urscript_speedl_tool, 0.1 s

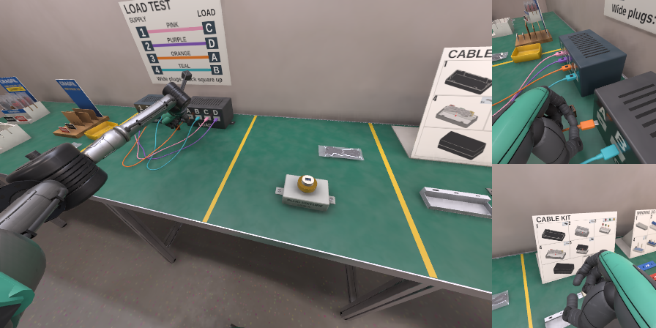R 451 78 232, -24 90 35, 83 0 56, 5, tips 17 32 107, 18 61 108, 6 43 74, -10 40 66, -22 39 60. L -288 354 654, 15 87 48, 95 0 -30, 0, tips 17 -39 106, 19 -50 108, 6 -45 63, -10 -44 56, -22 -42 51. Base. Head 18 30. Camera 398, -5 68 73, 100 8 0

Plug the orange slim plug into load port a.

speedl(in_tool([0.000, 0.000, 0.000, 0.00, 0.00, 0.00]), a=5) # right
rq_move(243) # right
set_thumb([0.000, 0.000, 0.000]) # right
set_index([0.000, 0.000, 0.000]) # right
set_middle([0.000, 0.000, 0.000]) # right
set_ring([0.000, 0.000, 0.000]) # right
set_little([0.000, 0.000, 0.000]) # right
speedl(in_tool([0.001, -0.009, 0.005, -0.02, 0.01, 0.06]), a=5) # left
rq_move(255) # left
set_thumb([-0.010, 0.040, 0.030]) # left
set_index([-0.011, -0.030, 0.040]) # left
set_middle([0.000, 0.000, 0.000]) # left
set_ring([0.000, 0.000, 0.000]) # left
set_little([-0.005, 0.000, -0.013]) # left
set_base([0.000, 0.000, 0.00])
set_head([0.00, 0.00])
